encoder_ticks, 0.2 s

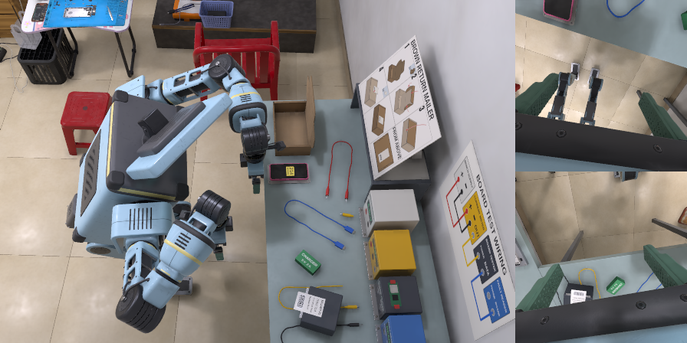R joints 28 119 45 124 -42 102 -128, 299 -314 297, 0 0 -100, 0 100 0, 110. L joints 150 -1 -88 80 119 -96 83, 424 -81 247, 0 0 -100, 0 -100 0, 110. Torso joints 360. Base. Camera 363 -891 1679, 4 50 -87, 100 -9 0
2365,3401,2555,3461,1570,3210,593,110,3757,2041,1046,2958,3404,952,2990,110,360,0,0,2048

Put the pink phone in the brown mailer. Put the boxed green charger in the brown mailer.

2364,3405,2556,3461,1572,3208,595,110,3756,2045,1046,2962,3404,953,2990,110,360,2,16,2043
